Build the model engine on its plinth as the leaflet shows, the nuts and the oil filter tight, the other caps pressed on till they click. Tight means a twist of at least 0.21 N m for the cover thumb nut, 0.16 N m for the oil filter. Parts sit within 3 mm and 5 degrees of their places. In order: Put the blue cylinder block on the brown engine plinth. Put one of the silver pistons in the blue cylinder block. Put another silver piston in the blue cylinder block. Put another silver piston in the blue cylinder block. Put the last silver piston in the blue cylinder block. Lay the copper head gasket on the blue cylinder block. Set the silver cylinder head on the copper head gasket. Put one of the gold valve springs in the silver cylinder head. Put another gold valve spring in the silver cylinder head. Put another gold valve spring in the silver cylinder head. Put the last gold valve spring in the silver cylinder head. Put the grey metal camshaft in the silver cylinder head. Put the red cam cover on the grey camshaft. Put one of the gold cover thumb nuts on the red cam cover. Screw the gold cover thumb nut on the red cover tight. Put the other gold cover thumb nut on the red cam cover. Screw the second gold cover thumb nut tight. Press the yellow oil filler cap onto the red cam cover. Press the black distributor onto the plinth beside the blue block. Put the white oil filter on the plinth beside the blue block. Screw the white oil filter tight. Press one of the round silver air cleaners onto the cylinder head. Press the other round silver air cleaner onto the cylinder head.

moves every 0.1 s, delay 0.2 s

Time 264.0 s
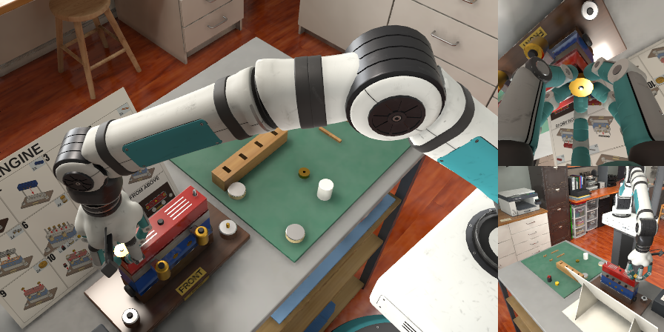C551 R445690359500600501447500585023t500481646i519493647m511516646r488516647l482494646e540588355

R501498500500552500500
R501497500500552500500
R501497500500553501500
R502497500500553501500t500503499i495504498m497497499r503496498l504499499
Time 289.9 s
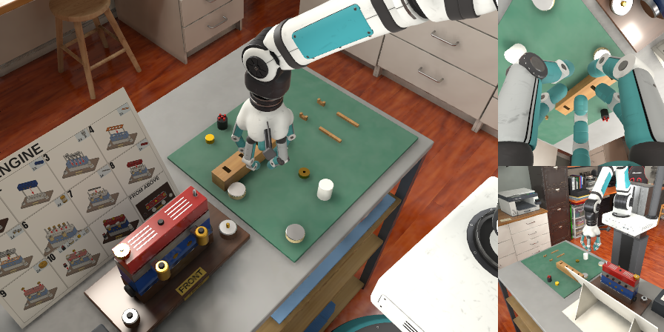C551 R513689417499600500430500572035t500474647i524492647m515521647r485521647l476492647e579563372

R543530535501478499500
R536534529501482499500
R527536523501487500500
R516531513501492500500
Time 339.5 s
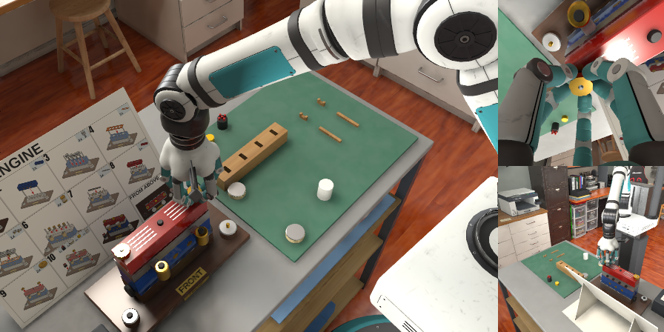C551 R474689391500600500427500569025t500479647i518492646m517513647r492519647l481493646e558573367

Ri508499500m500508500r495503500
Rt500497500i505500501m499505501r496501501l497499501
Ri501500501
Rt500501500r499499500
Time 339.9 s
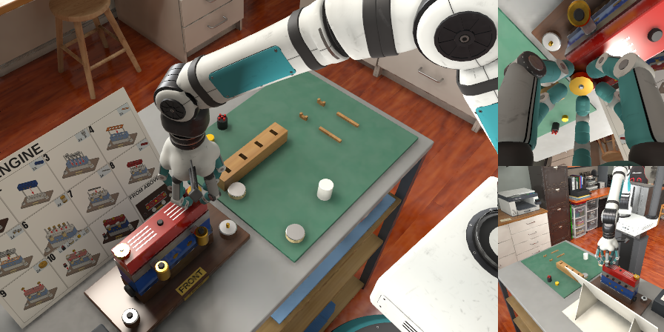C551 R475689391500600500428500569037t500473646i525492646m516521646r486522646l475492646e558573367

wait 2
Rt500501501i499501501m498498500r501498500l503501500
Rt500505500i496502500m496496500r503495500l506502499
Rt500508500i493503500m495493500r505493500l509503500
Rt500506500i490503500m497496500r503496500l505502500
Rt500505500i495501500m497495500r503495500l505502500
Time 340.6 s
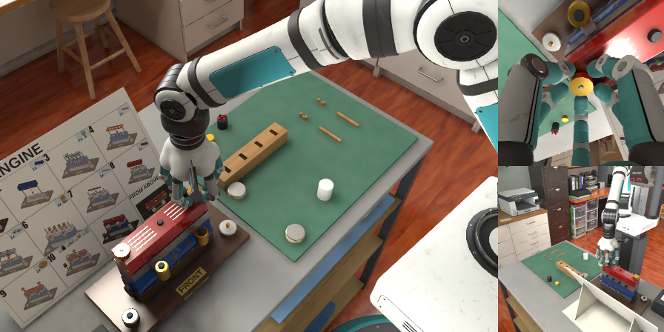C551 R475689391500600500427500569027t500479647i521493647m513518647r488517647l480493647e558573367

R501499500t500502499i499500499m498497499r502497499l503501499
Rt500508496i491503494m493491494r507490494l511504494
Rt500513493i483506490m489485489r511484489l518506489
Rt500516491i480507487m487482486r513481486l522508486
hold
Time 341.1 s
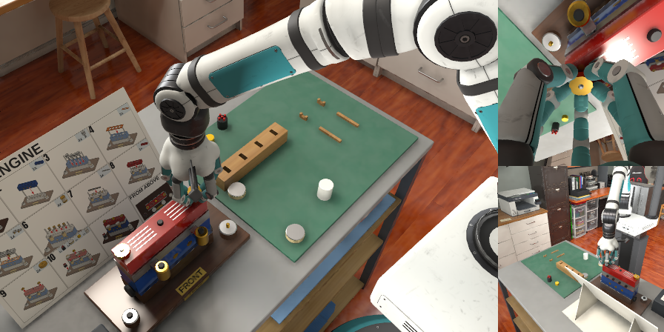C551 R474689391500600500427500569022t500480647i518494646m511515647r489516647l483494647e558573367

R501498500500502500500i481507488m488483488r512482487
R501498500500509500500
R502498500500516501500l521507487
R502498500500520501500
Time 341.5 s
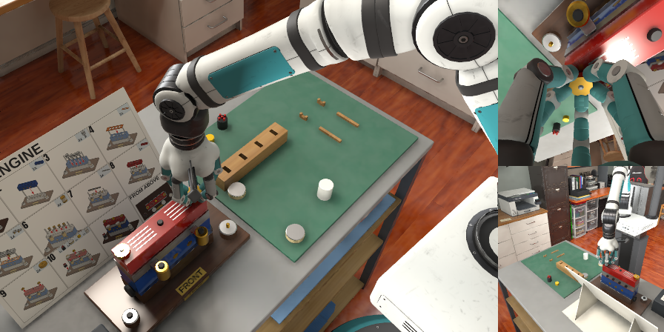C551 R474689391500600500434500575021t500481647i517493646m511514646r490516647l483495647e558573367

R501498500500521500500i482509489r509480488l522505487
R501498500500521500500i483511488m485485488r508479487l522502487
R501498500500520500500
R501498500500520501500i484515488m482488488r506478487l523499487
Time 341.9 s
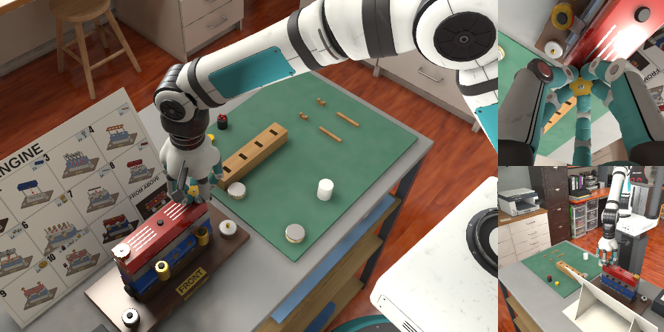C551 R475689391500600500460500591021t500482646i516490646m514512646r492517646l482498646e558573367

R501498500500521501500i485517488m481489488l523496487
R501498500500521500500i485519488m479490488r505478487l524493487
R501498500500519500500i486521488m478491488l524491487
R501498500500512501500i486522488m477492488r504478488l524489488
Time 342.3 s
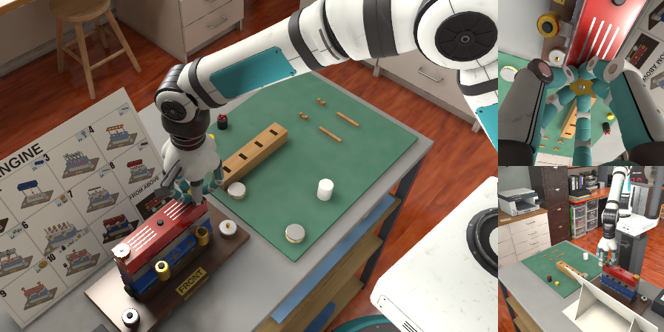C551 R475689391500600500484500599020t500482646i515488645m516511646r492516646l483500646e558573367

Ri487523488m476492487r504477488l525488487
R501498500500502500500
Rm475493487r504477488l525488487
hold
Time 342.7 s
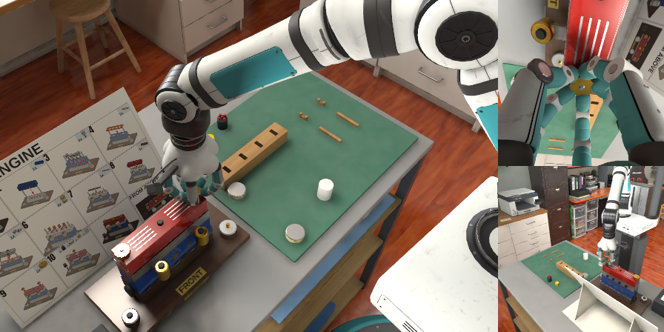C551 R475689391499600500493500600020t500482646i515489646m515511646r491516646l482499646e558573367

R501498500t500510495i487512492m485491491r505484492l518497491
Rt500503499i497505498m495498498r502496498l506498498
Rt500499500i501500500m501500500r501501500l500500499
Rr500501500l500499500
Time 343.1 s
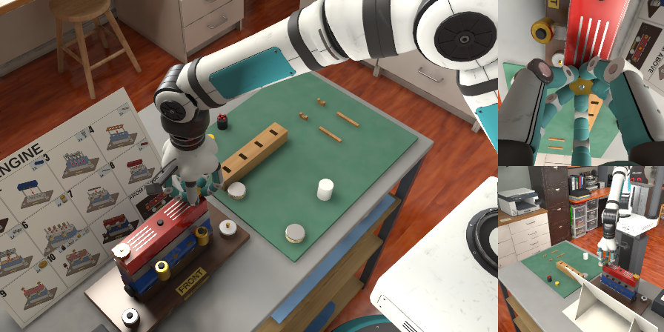C551 R475689391500600500493500600021t500482647i515488646m515511646r490515646l482500646e558573367

Ri501501500m500501500l500499500
Rt500500499i501501499r499500499l500499499
Rt500497499i503500499m501503499r498502499l498498499
Rt500494500i507501500m502506500r496505500l494494500
Rt500494500i508502501m500507500r496504500l494493500
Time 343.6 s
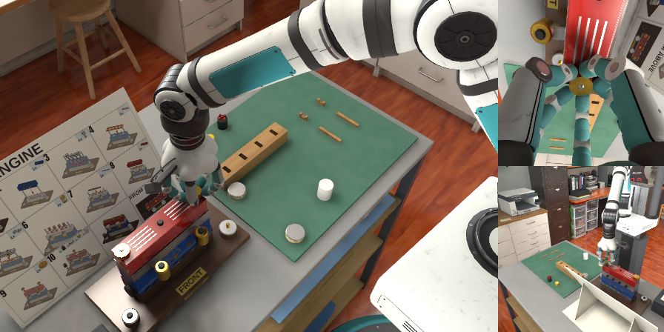C551 R474689391500600500495500600026t500479646i518488645m516513646r489518646l479500646e558573367

Rt500497500i505503501l496494500
Rm498503500r498500500l499497500
Ri500502500m499502500
hold
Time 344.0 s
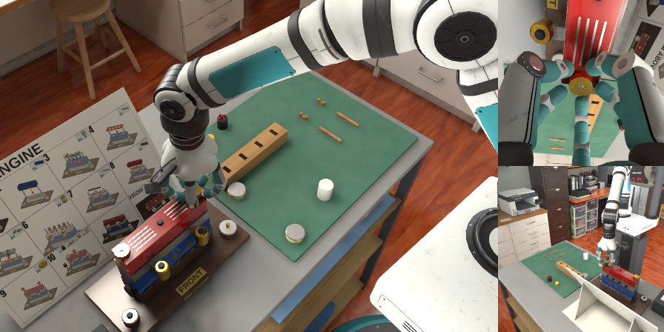C551 R474689391500600500495500600035t500474646i524490646m516519646r485521646l474493646e558573367

hold
R501491500t500501500m499500500l501500500
R501483500t500502499i497501499m498498499r502497499l503500499
R502480500t500506497i491503496m494492496r506492496l509503496
R502483500t500499500i501500500m500501500r500501500l499500500
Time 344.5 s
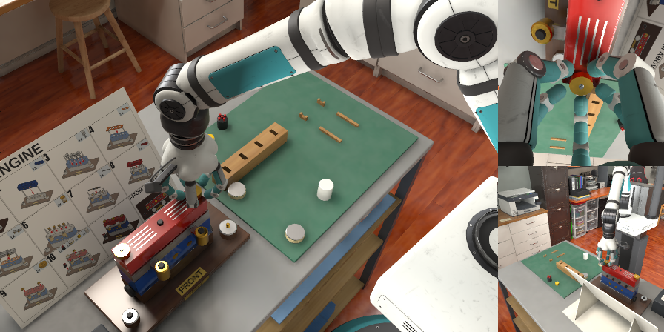C551 R474687391499600500495500600035t500474646i524492646m515521646r485521646l475492646e560572366

R502490500t500503499i496502498m497496498r503496498l504501498
Rt500507498i491503496m494492496r506492496l509503496
R501499500t500511495i485505492m491487492r509487492l515505492
R501499500t500495502i507498503m505506503r496506503l494498503
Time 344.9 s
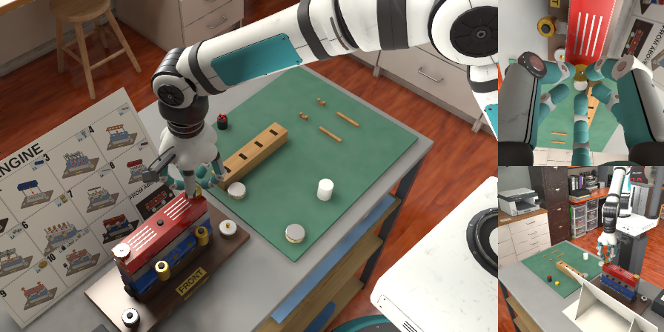C551 R475682391499600500495500600026t500478645i520493644m512516644r488516644l479493644e561570366

R501498501t500493504i510497506m507509506r494509506l490497506
R502494508500498500500l491497506
R502490517500495500500m502503502
R502491533500491500500
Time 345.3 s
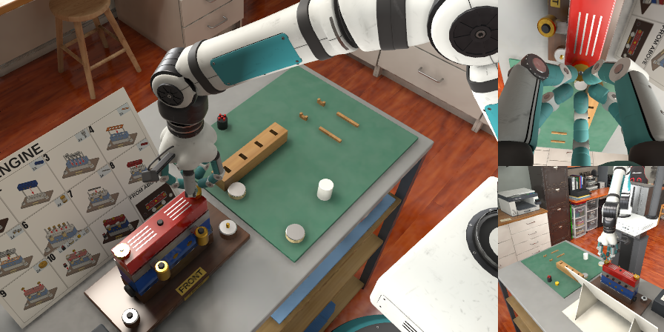C551 R474681392500600500494500600028t500477646i520493645m513517646r488517646l479493645e561570366

R503496547500488500500
R503503556500485500500
R503507560500484500500
R503512561500483500500
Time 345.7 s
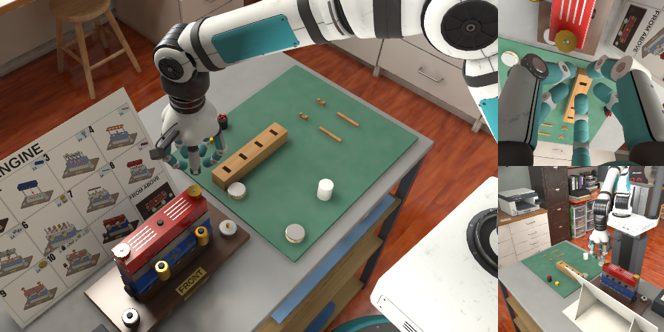C551 R475679411500600500476500597030t500476646i522493646m514519646r487519647l478493647e560573374

R503515561501483500500
R503520559501484500500
R503524557501485501500
R502530554501486501500
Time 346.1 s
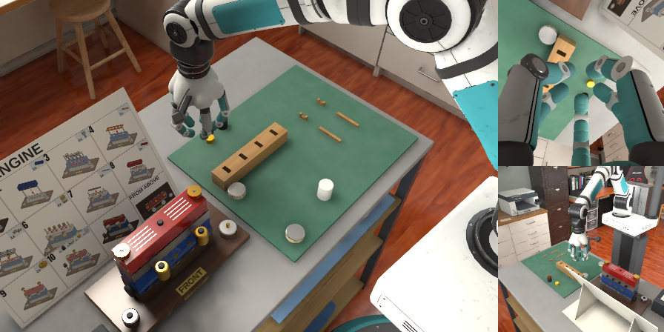C551 R475686438500600499453501588030t500476646i522493646m514519646r487519647l478493647e554583387

R502535549501487500500
R502540538501490500500
R502541527501494501500
R501533514501496501500
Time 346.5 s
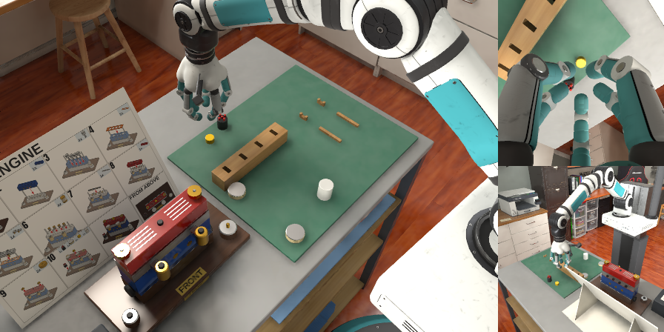C551 R476699457501600499438501579030t500476646i522493646m514519646r487519647l478493647e549599400

R501522505500497500500
R501510501
hold
R501498499501500501500
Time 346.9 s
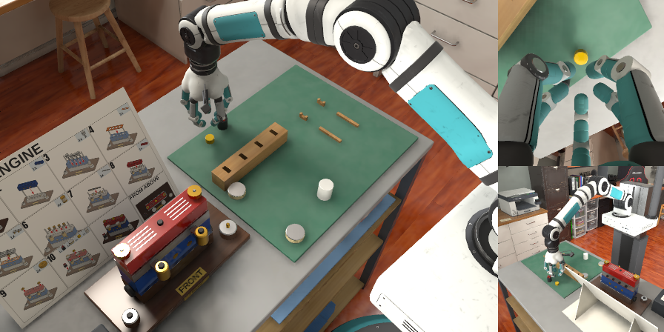C551 R476712463501600499434501575030t500476646i522493646m514519646r487519647l478493647e547606404

hold
hold
R502508500
R502518501
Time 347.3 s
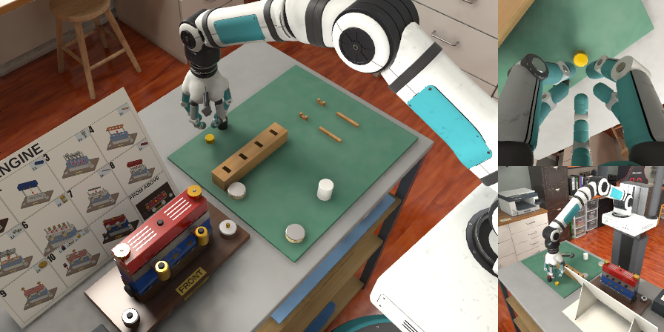C551 R476712463500600500434500575030t500476646i522493646m514519646r487519647l478493647e547606403

R502526501
R501527500
R501524499
R501518500
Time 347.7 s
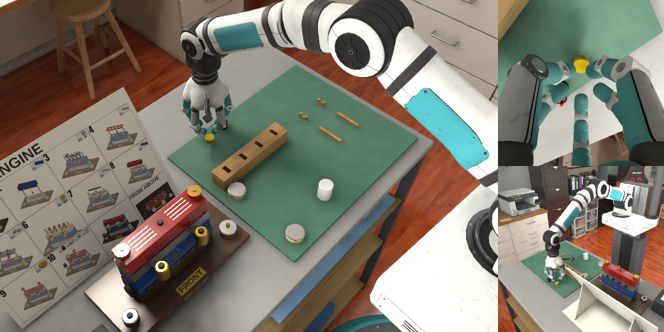C551 R476723463500600500434500575030t500476646i522493646m514519646r487519647l478493647e545611405

R502514500
R502510500
R502505499
hold
